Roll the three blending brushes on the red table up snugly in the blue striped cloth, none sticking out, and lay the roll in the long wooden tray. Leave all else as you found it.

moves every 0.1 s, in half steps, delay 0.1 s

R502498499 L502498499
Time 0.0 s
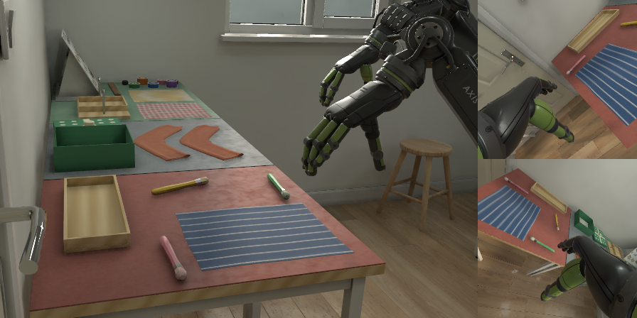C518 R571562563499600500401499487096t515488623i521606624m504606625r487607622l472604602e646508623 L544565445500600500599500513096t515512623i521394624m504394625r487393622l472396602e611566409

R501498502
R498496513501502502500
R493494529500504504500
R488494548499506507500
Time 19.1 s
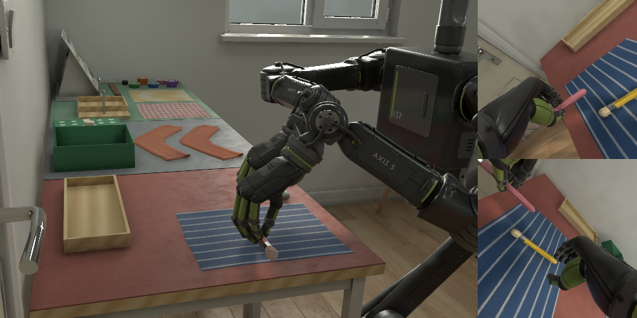C518 R518602508496599510404499473035t515522625i521572625m504572625r488572622l473575609e528558585 L511600457500600500597500523009t515466624i521442626m504442625r487444621l473446609e600585443

R531498620493506495500 L480504603
R529500621493506495500e493508614 L480510596500498500500
R527502618491506496500e500482615 L483520580
R526504612492506498500e508480612 L487532562
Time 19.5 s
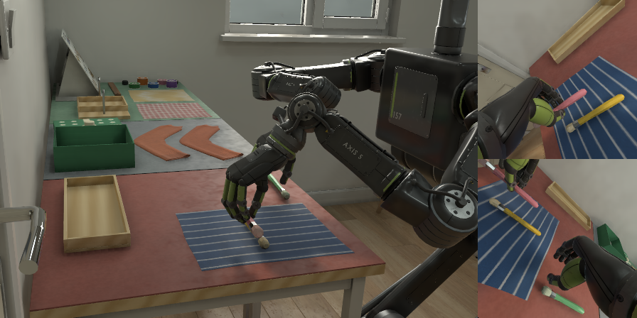C518 R525602533498600504403499477035t515522625i521572625m504572625r488572622l473575609e524560609 L506602479500600500597500523009t515466624i521442626m504442625r487444621l473446609e589588452

R526512595496504497500 L494544542
R521518575 L496546530
R513514543 L498544517
L499534507
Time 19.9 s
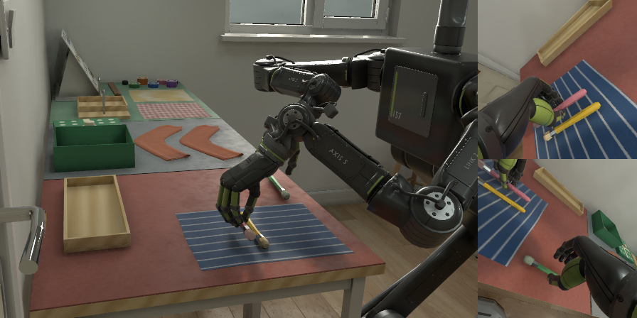C518 R529605554499600500402499480035t515522625i521572625m504572625r488572622l473575609e527559630 L504611490500600500597500524009t515466624i521442626m504442625r487444621l473446609e587592458

L501518502
hold
hold
hold
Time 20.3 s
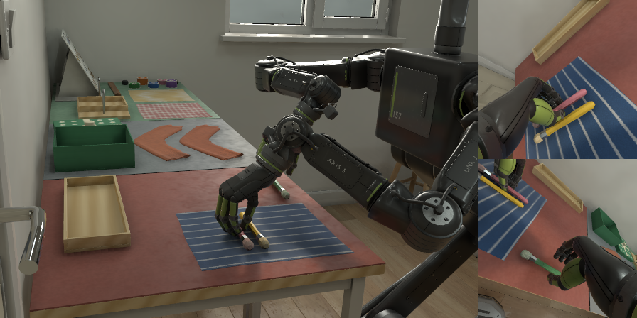C518 R530606555499600500402500480035t515522625i521572625m504572625r488572622l473575609e527560632 L504615491500600500597500524009t515466624i521442626m504442625r487444621l473446609e588594459

hold
hold
R502500499
hold
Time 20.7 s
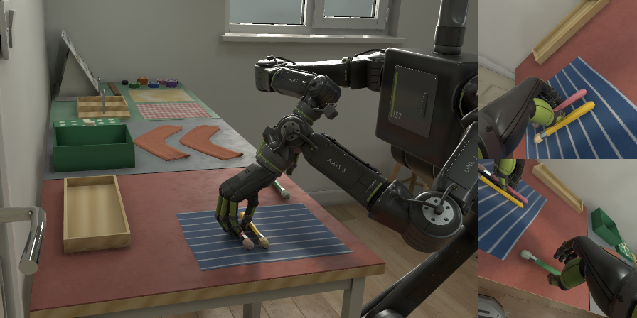C518 R530606555499600500402500480035t515522625i521572625m504572625r488572622l473575609e527560632 L504615491500600500597500524009t515466624i521442626m504442625r487444621l473446609e588594459

R502498499
hold
hold
R503510496499502498500 Lm500503499r500501500
R504520491 Lt501489497i499506498m500501499r500499500l499497500
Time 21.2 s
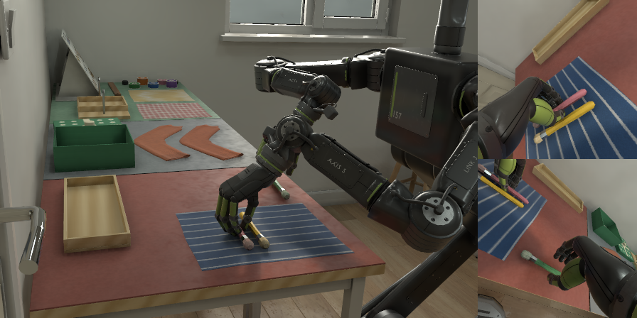C518 R530606555500600500402500480035t515522625i521572625m504572625r488572622l473575609e527560632 L504615491500600500597500524009t515466624i521442626m504442625r487444621l473446609e588594459

R505524493 Lt500498499i500499499m500496500r500495500l500495500
R503524498 L502494499t500504500i500494500m500493500r500492500l500492500
R503524501 L502462499t500505500i500494499r500493500l499490500
R503520501 L503430496t500505500i500495500l500492500
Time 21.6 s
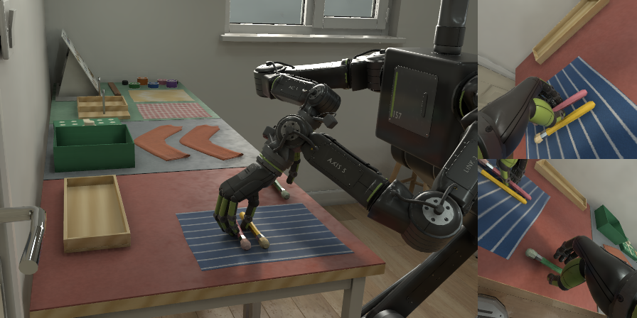C518 R530612554500600500402500481035t515522625i521572625m504572625r488572622l473575609e527563630 L504615491500600500597500524015t515468624i521438626m504437625r487438622l473440609e588594459

R503512501 L508432473498502501500t500502500i500498500l500495500
L516452443500504500500
R502498499 L522472412500506500500
L525484394500506500500e553482443
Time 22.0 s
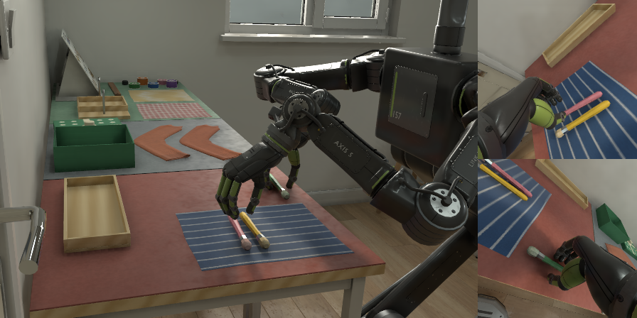C518 R530614554500600500402500481035t515522625i521572625m504572625r488572622l473575609e528565631 L506602482500600499598500522021t515471624i521435625m504435625r487435622l472433609e587589455

L526492387500506500500e560482443
L526492387500508500500
L527492389500508500500
L527490389501506502500
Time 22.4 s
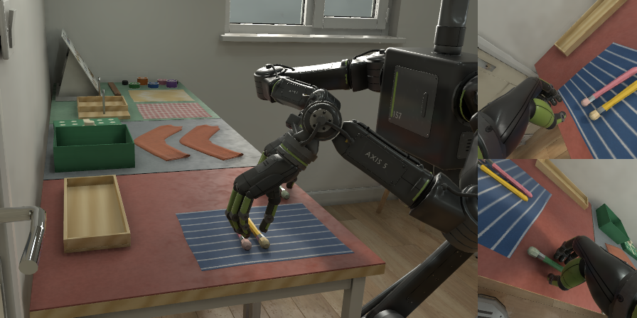C518 R530614554500600500402500481035t515522625i521572625m504572625r488572622l473575609e528565631 L511600458500600499599500516021t515471624i521435625m504435625r487435622l472433609e599585443

L527490389501506502500
L525492397500508500500
L515494437
L506494478
